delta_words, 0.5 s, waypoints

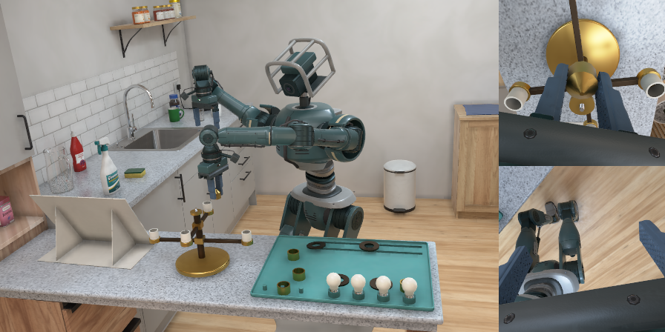R -213 483 2018, 0 100 0, -70 0 72, 110. L -169 636 1637, 0 100 1, -54 1 -84, 29. Base. Camera 920, -3 32 95, 100 9 0

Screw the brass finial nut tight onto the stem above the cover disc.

R down 1 away 1 tipaway 0 L left 1 away 1 tipaway 0 close 10 B536432499
